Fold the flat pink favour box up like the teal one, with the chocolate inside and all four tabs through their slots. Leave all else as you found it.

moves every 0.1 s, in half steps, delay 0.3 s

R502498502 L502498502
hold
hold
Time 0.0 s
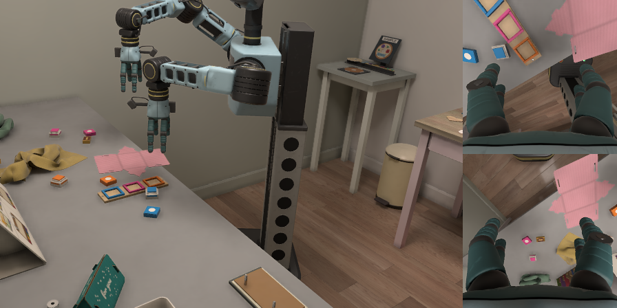C525 R416617637500600500503500400112t519434631i519566631m481566631r481434631e460558699 L449640567500600500497500600112t519566631i519434631m481434631r481566631e515582528

hold
R504500503
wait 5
L502500498500502500500
L501502494502508502500e503520496
L496508489502518502500e501546490
L488516488504532503500e492574489
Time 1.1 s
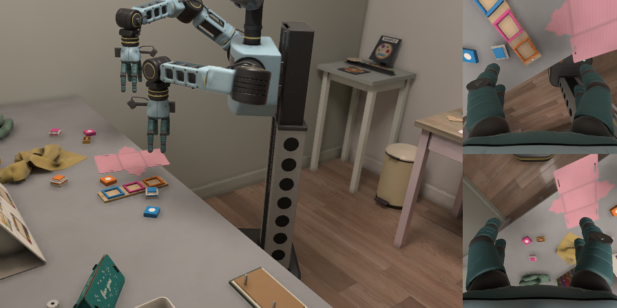C525 R416617637500600500503500400112t519434631i519566631m481566631r481434631e460558699 L449640567501600501498499600112t519566631i519434631m481434631r481566631e515582528

L479524493504546501500
L471526508502560500500e456612497
L464524523500568500500e438598509
L460516537496568501500e431576516
L464508539492556501500e433554518
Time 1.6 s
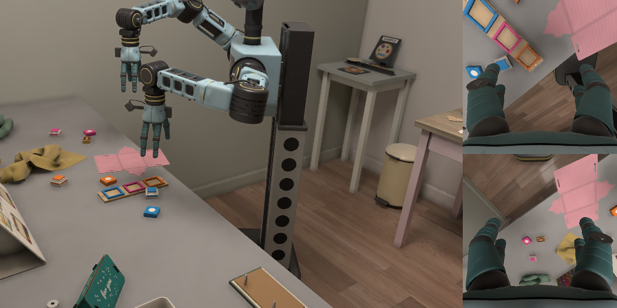C525 R416617636500600500503500400112t519434631i519566631m481566631r481434631e460558699 L446644565500600504524496597112t519566631i519434631m481434631r481566631e512599526

L477502529494538501500
L489500517496520501500
hold
hold
hold
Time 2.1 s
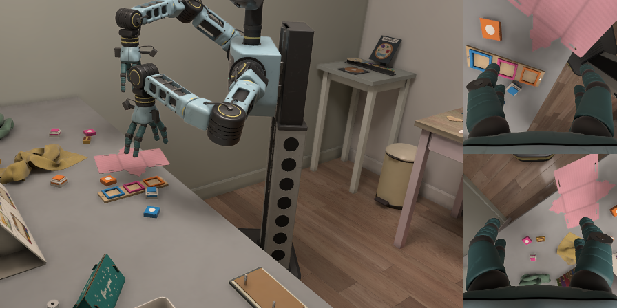C525 R416617637500600500503500400112t519434631i519566631m481566631r481434631e460558699 L439647572501600500560499580112t519566631i519434631m481434631r481566631e499610529

hold
hold
hold
L504496503
L506496503
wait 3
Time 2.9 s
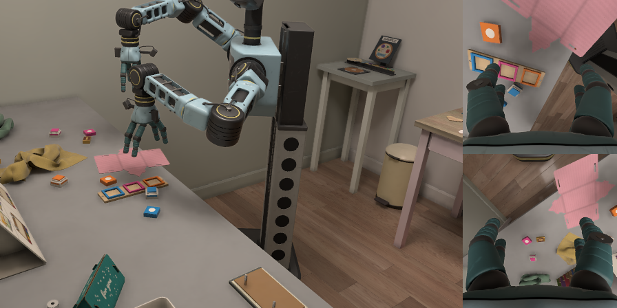C525 R416617637500600500503500400112t519434631i519566631m481566631r481434631e460558699 L439647572501600500560500580112t519566631i519434631m481434631r481566631e499610529

L497506504500506500500t500494500i500506500m500506500r500494500
L493516505500516500500t500488500i500512500m500512500r500488500
L487530508500528500500t500488500i500512500m500512500r500488500
L480538511500536502500t500489500i500511500m500511500r500489500
L478544513500542502500t500489500i500511500m500511500r500489500
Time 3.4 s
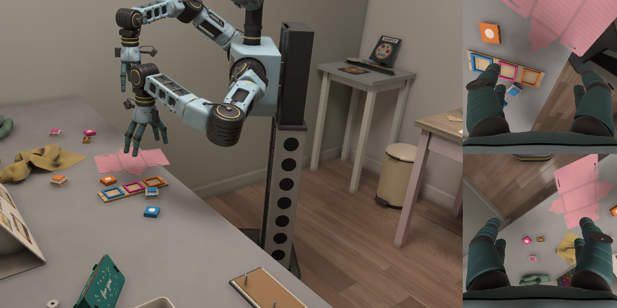C525 R416617637500600500503500400112t519434631i519566631m481566631r481434631e460558699 L438648572501600500564499577100t519558631i519441631m481441631r481559631e499611529

L478544513500544502500t500489496i500511498m500511498r500489498
L478546511500544500500t500489490i500511493m500511493r500489493
L478544511500542500500t500493492i500511488m500511488r500489488
L482536510500536502500t500495491i500506491m500506491r500494491
L487526508500526502500t500498497i500503496m500503496r500497496
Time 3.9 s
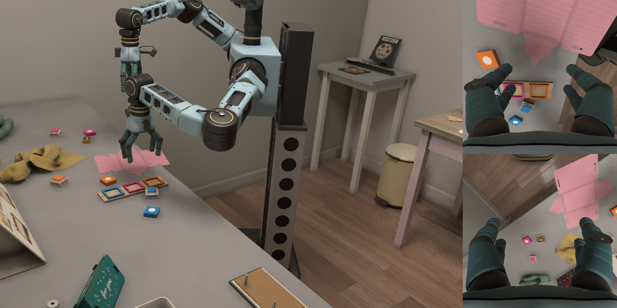C525 R416617637500600500503500400112t519434631i519566631m481566631r481434631e460558699 L433659574501600500585499552067t519541626i519457628m481457628r481543628e495616532

L493516507500516502500t500494498i500507500m500507500r500493500
Lt500499498i500501497m500501497r500499497
L502500502t500496499i500506498m500506498r500494498
Lt500494498i500511497m500511497r500489497
Lt500502500i500498499m500498499r500502499
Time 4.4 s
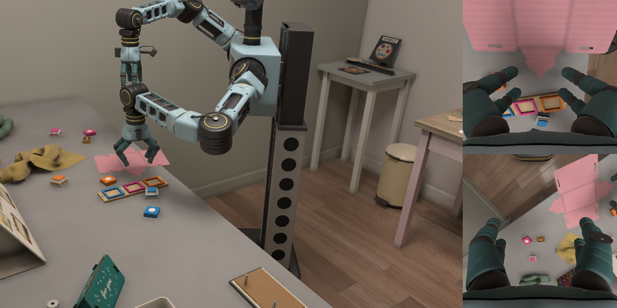C525 R416617637500600500503500400112t519434631i519566631m481566631r481434631e460558699 L430664576500600501592500538053t519535620i519465622m481465622r481535622e493619533

L502500502
L502510502t500505500
L504522501498500500500
L506540501
L506550501
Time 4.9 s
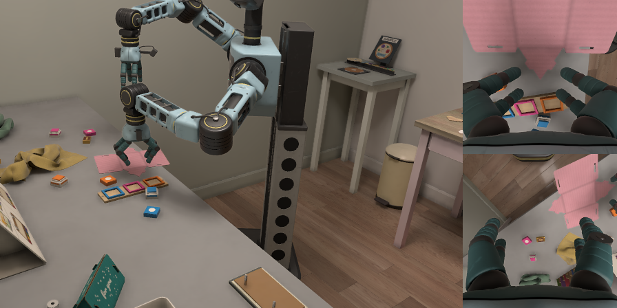C525 R416617637500600500503500400112t519434631i519566631m481566631r481434631e460558699 L430665576500600500592500538056t519536619i519464619m481464619r481536619e493619533

L504544503
L502530502
L502516502
L502510500
hold
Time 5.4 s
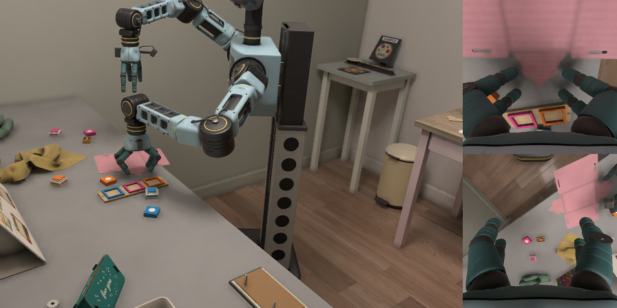C525 R416617637500600500503500400112t519434631i519566631m481566631r481434631e460558699 L431673576500600500592500538057t519537619i519464619m481464619r481536619e494621534

hold
hold
R506500503500498500500t500505500i500495500m500495500r500505500 L502506500t500492494i500508494m500507494r500493494
R511500506500494500500 L502508500
R517502509500492500500 L502510502i500507494m500507494r500493494
R523502509500488500500t500501500i500499500m500499500r500501500 L502506502t500496497i500505496m500505496r500495496
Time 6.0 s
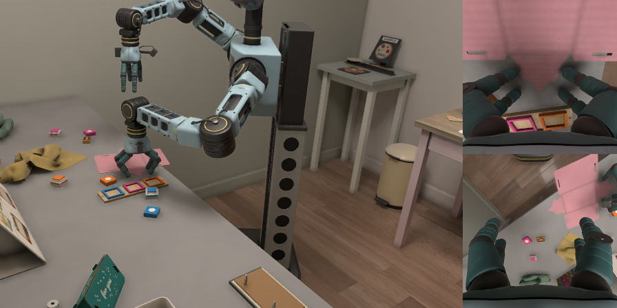C525 R416617637500600500503500400112t519435631i519565631m481565631r481435631e460558699 L431674575500600500592500538054t519535618i519464618m481464618r481536618e495621534

R527504512500486500500t500505501i500493502m500493502r500507502 L504504503t500499500i500501500m500504497r500497497
R527504512500486500500t500501500i500499500m500499500r500501500 Li500500501m500503497r500497497
R525504512500486498500t500504501i500493502m500493502r500507502 Lr500497498
R525504512500486498500t500508502i500488502m500488502r500512502 Lm500503498r500497498
R527504512500486498500t500501500i500499500m500499500r500501500 Lm500503499r500496499
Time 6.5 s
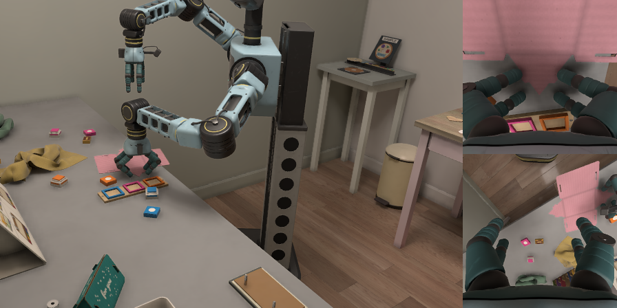C525 R421618638500600500512500401100t519442632i519558632m481558632r481442632e461556703 L431676575500600500592500538043t519529613i519470614m481473611r481527611e495621534

R527504512500486500500t500504501i500494501m500494501r500506501 Lm500504499
R527504512500488500500t500495498i500508497m500508497r500492497 Lr500496500
R527504512500488500500 Lm500506500r500495500
R527504512500486498500i500507498m500507498r500493498 L502504502r500495500
R527504512500486498500i500503499m500503499r500497499 Lm500505500r500495500
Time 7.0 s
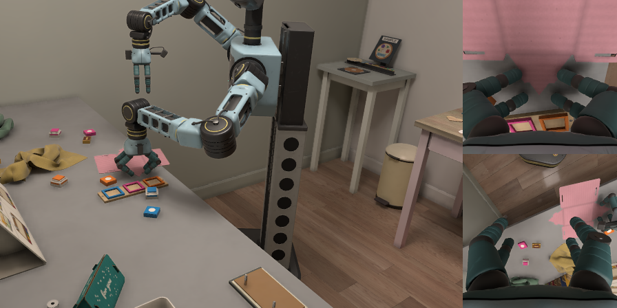C525 R426619640500600500521500402091t519445633i519552633m481552633r481448633e462554707 L431676575499600500592501538043t519529613i519470614m481477610r481523609e495621533

R525504512500486498500 L502500502504500501500m500506500r500495500
R525504512500486498500 L502496502510500503500m500506500r500495500
R525504512500486498500 L502492502514502504500m500505500r500495500
R527504512500486500500 L502488502515502506500m500505500r500495500
R527502512500486500500 L504484503513500506500m500505500r500495500
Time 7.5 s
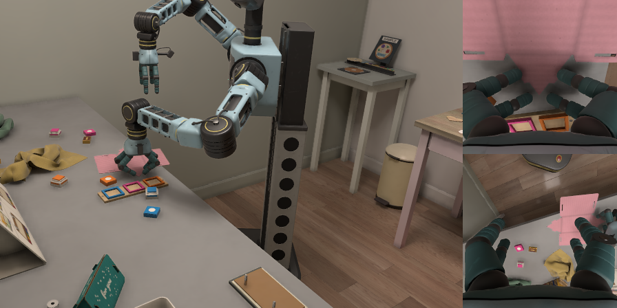C525 R431620643501600501531500405102t519441631i519559631m481559631r481441631e463553711 L431676575499600501592501538043t519529613i519470614m481484610r481516609e496620533

R527502512500486500500 L504478503511500506500m500505500r500495500
R527504512500488498500 L502472502508500503500m500505500r500495500
R527506512500488498500 L502464502m500501500r500495500
R527504512500486498500 L502450502t500499499i500502499m500502498r500499498
R527504512500486500500 L502438502t500496498i500506497m500504497r500497497
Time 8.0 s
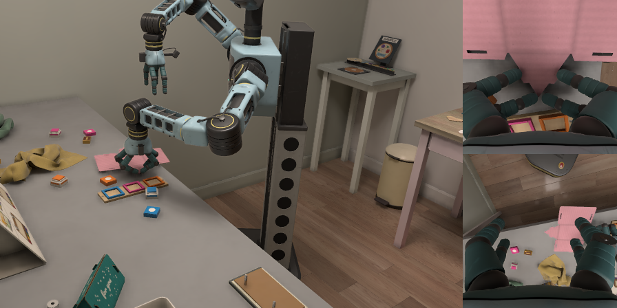C525 R436621645501600501542500409102t519441631i519559631m481559631r481441631e464552715 L431673576495599511593501538043t519529614i519469615m481491610r481509609e500617531

R527504512500486500500 L502430502t500498497i500503496m500504499r500498499
R527504512500486500500 L502426502t500498497i500502496m500503500
R527504512500486498500 L504426511t500499498i500501498r500498501
R527504512500486498500 L511428522500498498500t500497499i500502498
R527504512500486498500 L519446547500492500500t500496499i500503498
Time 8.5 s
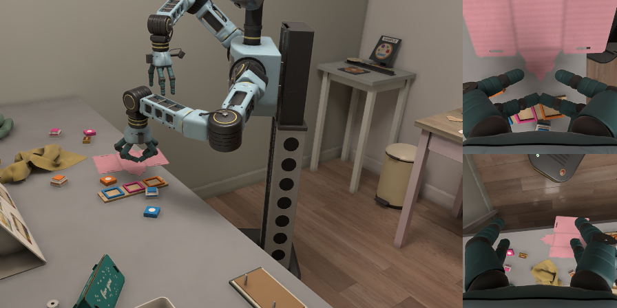C525 R443622647502600501552500414102t519441631i519559631m481559631r481441631e465551718 L431659576494599513593501538036t519526611i519473612m481494609r481507609e499614530

R527504512500486500500 L530466573500486500500
R527504512500486500500 L535480588500480500500t500494499i500504499
R527504512500488500500 L536486594500474500500t500495500i500505500
R527504510500488500500 L536488596500468500500t500495500i500505500
R525504510500488498500 L537490592500464500500t500495500i500505500e447514531
